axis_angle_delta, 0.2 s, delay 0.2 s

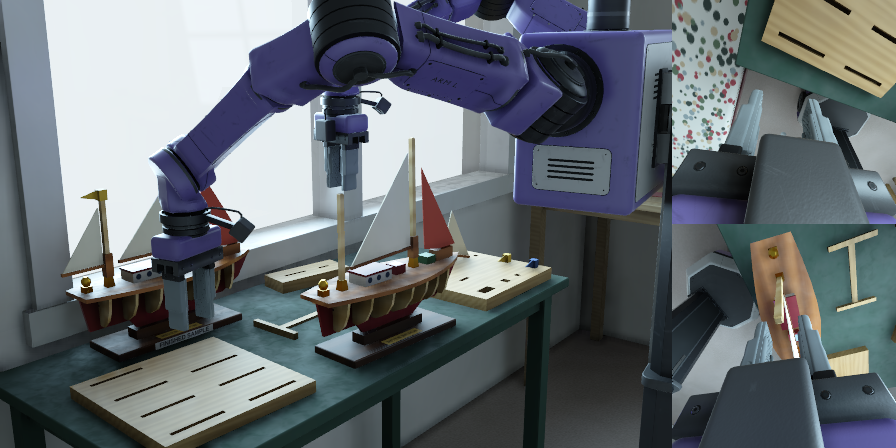R 480 81 335, 0 0 -100, 96 -28 0, 30. L 477 481 212, 0 0 -100, 4 -100 0, 45. Base. Camera -268 1235 598, 53 -81 -24, -84 -55 -2

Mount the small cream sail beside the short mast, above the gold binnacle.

right position: 2.6 -9.3 1.6; rotation: -0.05 0.05 -1.00 28.9
left position: 0.0 0.0 0.0
